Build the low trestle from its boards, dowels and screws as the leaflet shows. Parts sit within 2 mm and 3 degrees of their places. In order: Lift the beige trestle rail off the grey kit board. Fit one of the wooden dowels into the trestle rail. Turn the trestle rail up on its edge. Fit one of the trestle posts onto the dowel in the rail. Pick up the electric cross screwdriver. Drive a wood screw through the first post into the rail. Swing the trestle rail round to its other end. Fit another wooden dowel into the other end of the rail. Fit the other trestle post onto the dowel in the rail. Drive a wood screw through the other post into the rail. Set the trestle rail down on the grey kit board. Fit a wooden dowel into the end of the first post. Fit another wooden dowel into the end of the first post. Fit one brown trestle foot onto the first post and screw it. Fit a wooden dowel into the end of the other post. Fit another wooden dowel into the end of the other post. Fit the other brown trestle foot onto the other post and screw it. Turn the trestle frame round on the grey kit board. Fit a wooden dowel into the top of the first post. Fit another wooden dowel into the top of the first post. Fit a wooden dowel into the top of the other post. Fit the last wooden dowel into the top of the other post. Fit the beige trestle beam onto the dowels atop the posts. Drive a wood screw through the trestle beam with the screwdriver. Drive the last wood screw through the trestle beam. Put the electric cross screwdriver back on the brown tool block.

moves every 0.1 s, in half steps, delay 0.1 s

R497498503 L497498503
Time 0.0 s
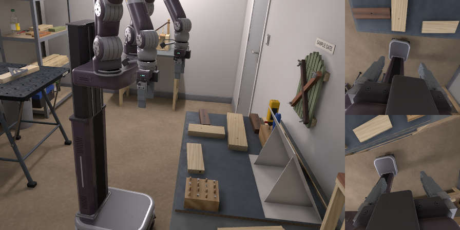C524 R479604509500600499480499402094e450494545 L511601596500600500480500402094e477497632

R497492503 L497494503
R499480502e500482500 L499480502e500482500
R500468503e501468498 L500468503e501468498
R499468504e503466497 L499468504e501466498
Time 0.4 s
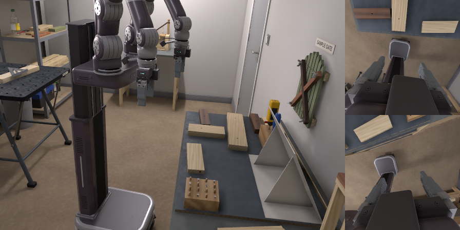C524 R479601509500600500480500402094e450493545 L511598596500600500480500402094e477495632

R497480503e501480498 L497482503e501480498
hold
hold
hold
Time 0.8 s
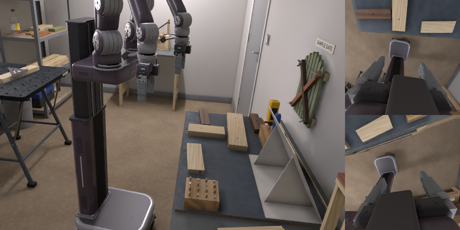C524 R479598509500600500480500402094e450488545 L511595596500600500480500402094e477491632

hold
R499498504 L499498504 B501499499
B509495494
B522487485
B535479475
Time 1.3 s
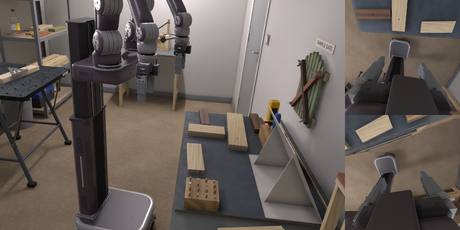C524 R479598508500600499479499402094e451489544 L511595595500600500480500402094e478491631

B543473469
B547471467
B544473469
B534479475
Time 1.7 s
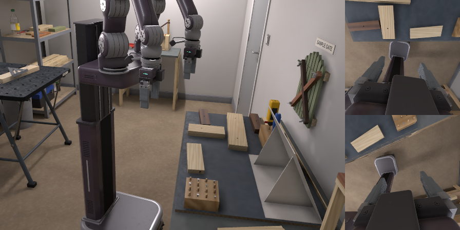C524 R485598490500600499472499404094e459489528 L525595574500600500472500404094e493491613

B521487484
hold
hold
hold
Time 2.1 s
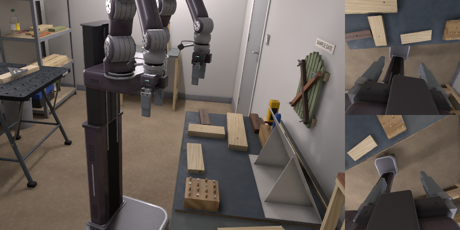C524 R487599478500600500466500406094e462488520 L531595560500600501467501406094e501490602

hold
hold
hold
hold
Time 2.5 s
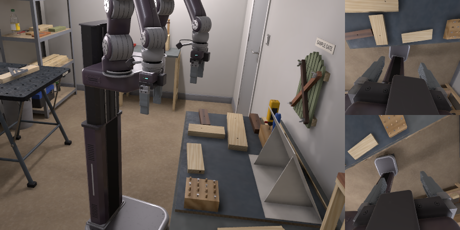C524 R486598480500600499467500406094e463489519 L530595562500600500467500406094e501491602

hold
hold
L499526492500514500500
L503558473500530500500
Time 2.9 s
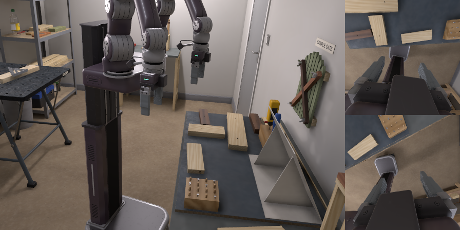C524 R486598479500600500467500406094e463488519 L530595561500600500467500406094e501491602

L503582457500542500500
L504594453500550500497
L503604452498554499500
L500606452497556500500
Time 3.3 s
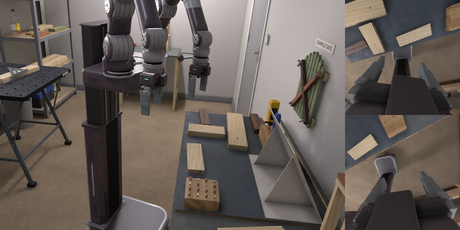C524 R486598479500600500467500406094e463489519 L531610553500600501442501418091e507500590

L501606450497556500500
L501606450497556500497
L502608449497556497500
L502606449497556497500
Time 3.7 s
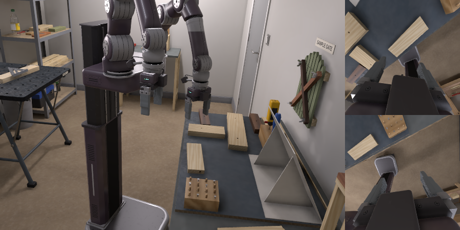C524 R486598479500600499467499406094e463488519 L532633542499600501415500447088e513519575

L503604452497554500500
L503598454497552500500
L502586459496546499500
L499568467497536497500
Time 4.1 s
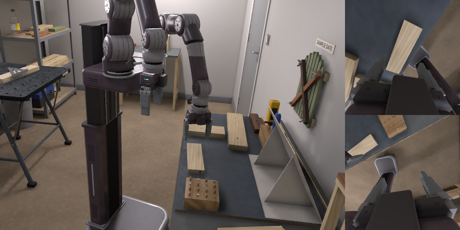C524 R486598479500600499467500406094e463488519 L533655531499600501401499484088e515541565

L499538483498522499500
L500512494
hold
hold
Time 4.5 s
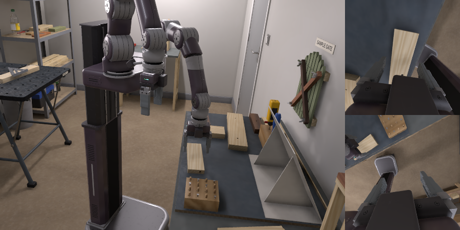C524 R486598479500600500467500406094e463488519 L533664526500600501400500501088e515551563

hold
hold
hold
L499496504
hold
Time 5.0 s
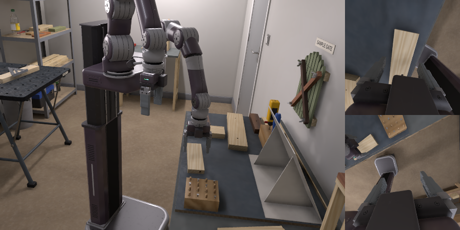C524 R486598479500600500467500406094e463488519 L533664526500600500400500501088e515551563

hold
hold
L500524500
L501548498
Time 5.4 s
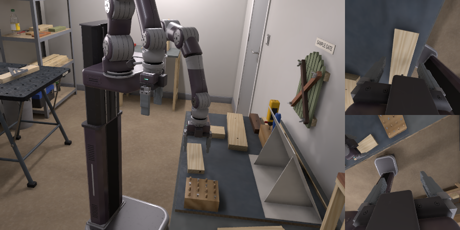C524 R486598479500600500467500406094e463488519 L533664526500600500400500501088e515551563

L500548500
L500534500
L499526502
L497524503
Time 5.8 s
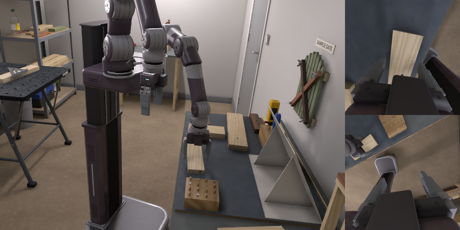C524 R486598479500600500467500406094e463488519 L534674526500600500400500501088e515560562

L499524504
L500524503
L499514502
L499504502
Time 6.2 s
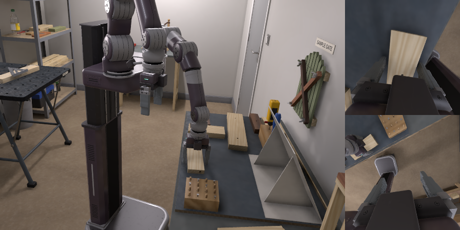C524 R486598479500600500467500406094e463488519 L534679526500600500400500501088e515566562

hold
L500498503498500499460
L499498504498500499460
L497498503500500500460
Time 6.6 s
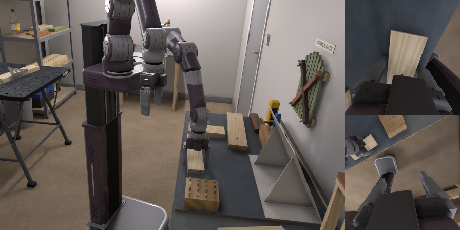C524 R486598479500600500467500406094e463488519 L534679526500600500400500501071e515566562

L499498502500500500490
L499498502500500500490
L499498502500500500490
hold
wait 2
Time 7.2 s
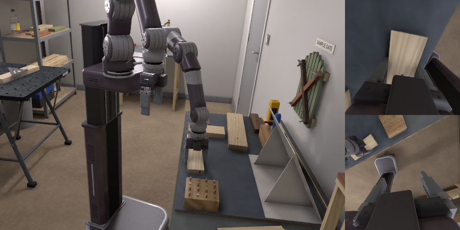C524 R486598479500600500467500406094e463488519 L534679526500600500400500501070e515566562

hold
L500478503
L502458504
L504440514498500499500
L509430526494500498500
